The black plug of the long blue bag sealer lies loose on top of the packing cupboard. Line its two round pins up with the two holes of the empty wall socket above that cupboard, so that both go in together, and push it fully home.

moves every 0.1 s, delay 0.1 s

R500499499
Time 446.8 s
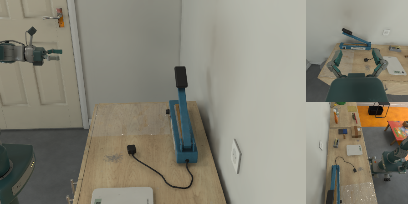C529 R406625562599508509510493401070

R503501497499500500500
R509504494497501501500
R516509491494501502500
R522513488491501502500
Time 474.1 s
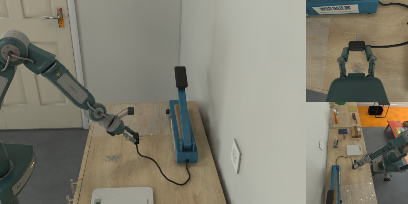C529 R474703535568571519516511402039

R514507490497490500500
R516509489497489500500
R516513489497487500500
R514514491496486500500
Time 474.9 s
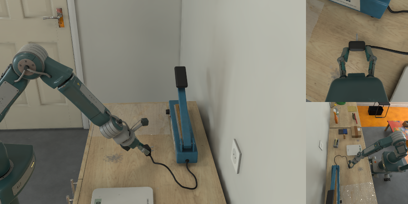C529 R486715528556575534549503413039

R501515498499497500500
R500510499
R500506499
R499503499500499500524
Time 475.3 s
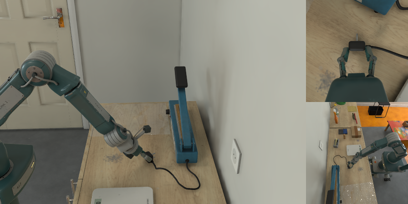C529 R487723527554576537554502416039

hold
R499499499
hold
R499499499500500500504
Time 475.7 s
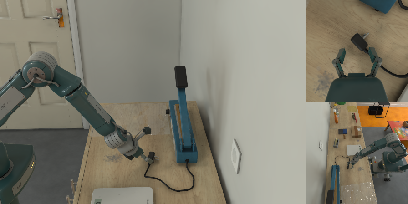C529 R487724527554576537555502416063

R499498500502500498500
R499497500504501495500
R498496500506501490500
R498495501507500487500
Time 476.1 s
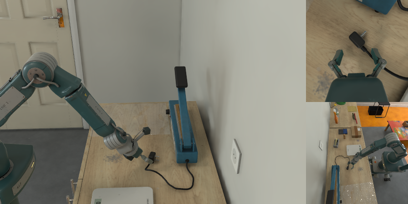C529 R487723528558571539554502416066

R499495500508501485500
R499496500509501485500
R499497500508501486500
R499497500506501489500
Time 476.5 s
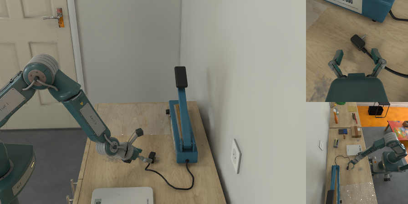C529 R487722528571555545554501416066

R499498499504500494500
hold
hold
R498496500500501503504
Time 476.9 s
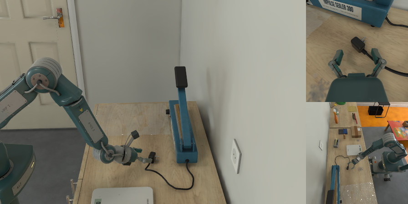C529 R487722528576544548553500415066

R497494499500501508500
R496491499500502513500
R496489499499505516500
R496488500497507516500
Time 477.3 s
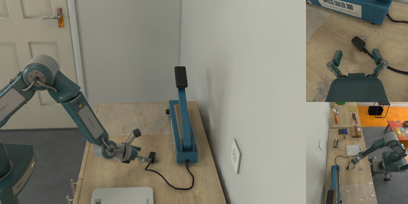C529 R486720528571552547551506414070

R496489500495508515500
R496491501493510514500
R497493502492512511500
R498493503491513508500
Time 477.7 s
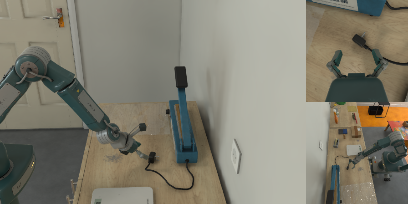C529 R485717528562571534538511408070

R498495503490514506500
R497496502492511504500
R498498501495508501500
R501497501497506499500
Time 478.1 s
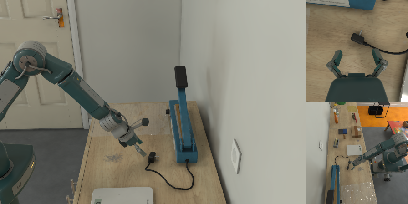C529 R484715530559579513520501402070

R502497502497505498500
R499498502497505498500
R498500501495508497500
R499500502493512494500
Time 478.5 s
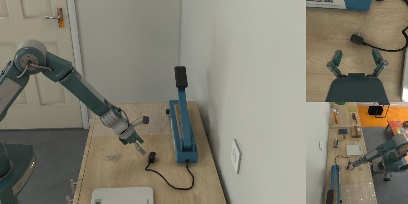C529 R485715531561579504512496401070

R501501503493513491500
R502501503494513488500
R502502503496512486500
R502503503498510485500
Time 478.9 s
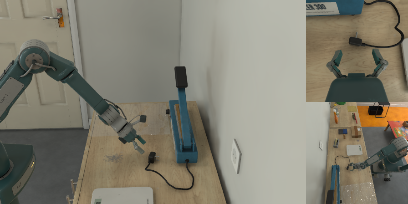C529 R485716532569571485493486401070

R504504502500508483500
R505505501502506482500
R504506500504504484500
R503505500505503486500
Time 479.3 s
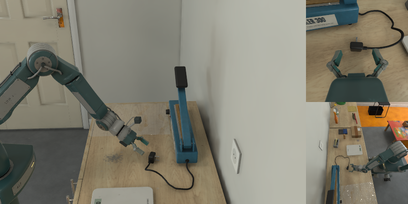C529 R487718533581553475477489403070

R502504500504502489500
R501503500503501492500
R501501499502500495500
hold
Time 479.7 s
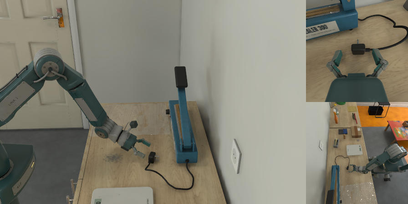C529 R489721533588540474473499404070

hold
hold
R503501497501500500497
R506503495501500499486
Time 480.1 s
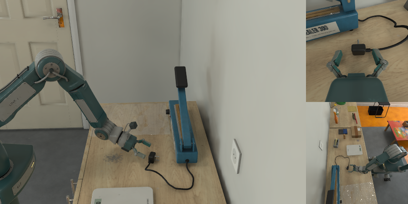C529 R489721533589539475473500404070

R506503495
R505501496
hold
R500499499
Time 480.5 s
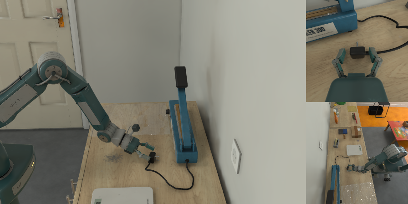C529 R492723531589538475473501404056

R499499500500500500460
R499499499500500500460
R499498499500500500460
R499498499500500500460
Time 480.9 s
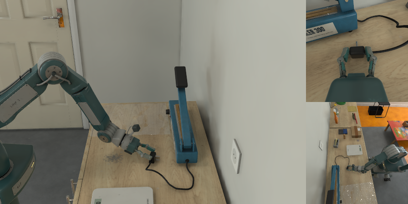C529 R492723531589539475473501404039

hold
hold
R499489499
R499477499
R499465500
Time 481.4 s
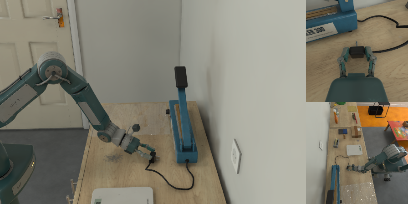C529 R492722531589539475473500404039

R499458500
R499462500
R498472499
R499485499
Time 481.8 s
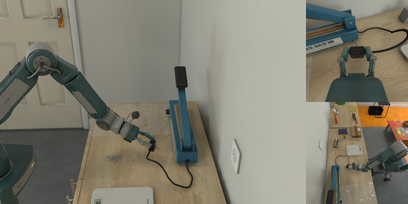C529 R492707532589539475473501404039

hold
R499498499
hold
B500499501
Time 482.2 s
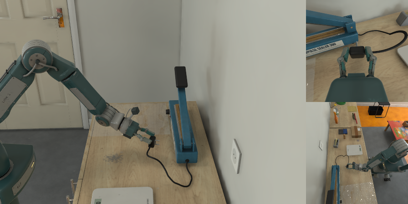C529 R492703532589539475473501404039

B501491506
B504476516
B506460525
B508450531
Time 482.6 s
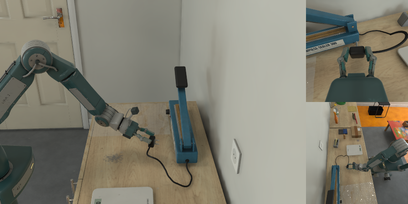C529 R492703532590539478476500403039

R499497496500500500500 B508450532
B507458527
B505473519
B502490509
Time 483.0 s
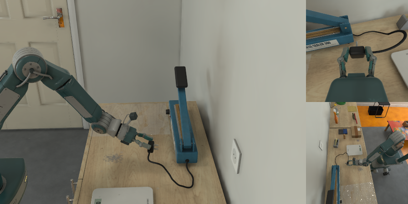C529 R491703522591539486484501401039

hold
hold
hold
hold
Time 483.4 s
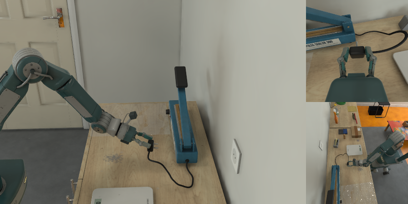C529 R491703525591539487485500401039

hold
R499498497
hold
hold
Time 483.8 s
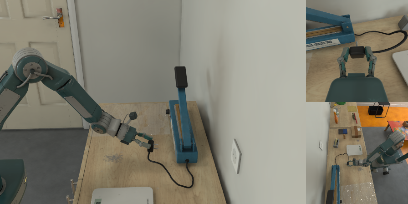C529 R491703524591539486485500401039

hold
R500496496502501501500
R502493493504503503500
R504490489507504504500
R506488486509505505500
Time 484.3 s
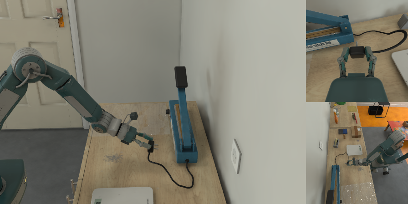C529 R492702522590542486483504402039

R508486481511507506500
R510485478513508507500
R511485475515507507500
R512486474516507506500
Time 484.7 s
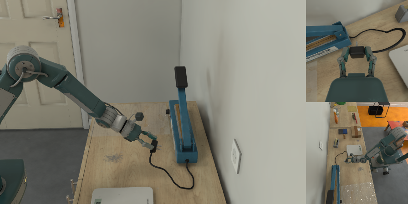C529 R495697515585551485473517405039

R513487473517507505500
R513488473517506504500
R515488473517505503500
R516489473518505503500
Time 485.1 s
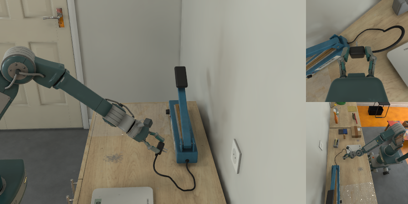C529 R501692504579561491462537415039

R516490472518505502500
R517490472518504500500
R518491473518503499500
R519491474518503498500
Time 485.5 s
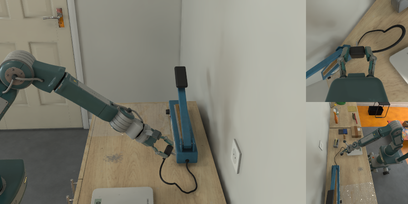C529 R508689493577563503456557431039

R520491475518502496500
R522492475518502495500
R523492477517501494500
R522493479517500493500
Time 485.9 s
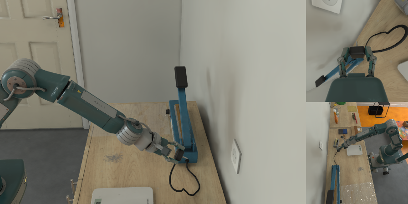C529 R517686482581557516457576451039

R523493480517500491500
R524494482516499490500
R525495485515499489500
R524495488515499488500
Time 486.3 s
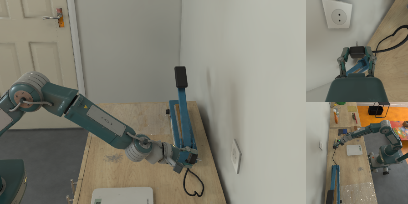C529 R528684473586541529467590472039

R524495491514498487500
R523496493513498487500
R520497495510498488500
R516497498508498489500
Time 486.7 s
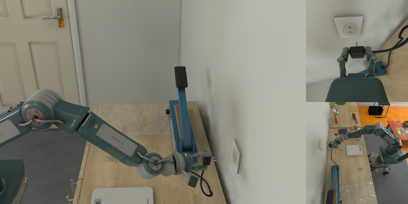C529 R539682469591518538485598491039

R512497500506499491500
R508498500504499494500
R503498500502499497500
R500498500501500499500
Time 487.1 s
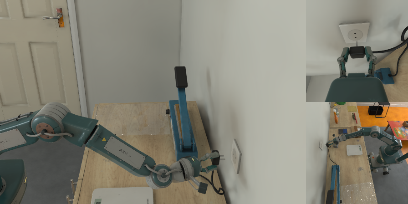C529 R545682468591502541498600500039

hold
R499498500
hold
hold
R503497501
